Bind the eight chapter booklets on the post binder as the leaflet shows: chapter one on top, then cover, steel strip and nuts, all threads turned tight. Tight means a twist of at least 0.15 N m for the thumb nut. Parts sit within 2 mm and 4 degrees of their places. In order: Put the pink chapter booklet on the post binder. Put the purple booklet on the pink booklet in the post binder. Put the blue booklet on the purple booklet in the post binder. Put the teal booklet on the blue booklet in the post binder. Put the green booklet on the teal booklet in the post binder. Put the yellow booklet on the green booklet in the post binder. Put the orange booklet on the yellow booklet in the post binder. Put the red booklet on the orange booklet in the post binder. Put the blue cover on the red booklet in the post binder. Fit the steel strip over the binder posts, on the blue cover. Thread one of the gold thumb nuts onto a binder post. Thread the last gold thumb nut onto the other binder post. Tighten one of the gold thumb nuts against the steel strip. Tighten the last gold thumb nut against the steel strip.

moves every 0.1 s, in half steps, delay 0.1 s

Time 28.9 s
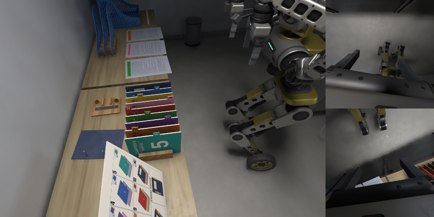C548 R574605466500600500488500401110e614565524 L576601408500600500512500599110e631570367

hold
B501500502
B502500508
B504500516
B506500524
B509500531
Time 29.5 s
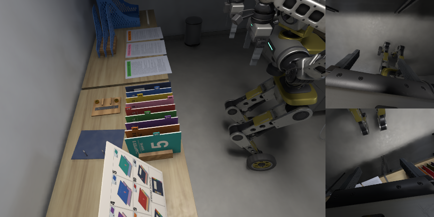C548 R573605463500600500491500400110e610565522 L577601405500600500509500600110e634570366

B511500539
L501500498 B512501546
R501500498 B514501553
B516501559
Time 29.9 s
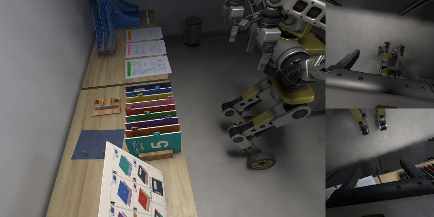C548 R569605453500600500504500400110e598565515 L581601396500600500496500600110e643570363

B517501564
R498500499 B518501568
B519501573
B520501577
